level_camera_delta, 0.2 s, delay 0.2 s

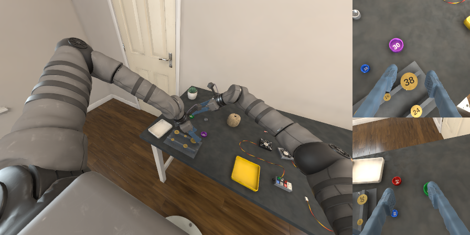R 124 463 567, -61 68 41, 56 0 83, 60. L 106 509 405, 50 86 12, 23 0 -97, 52. Camera 592, 0 68 73, 100 0 0

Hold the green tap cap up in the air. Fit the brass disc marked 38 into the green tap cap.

R488550570515545515500 L500500500500500500500
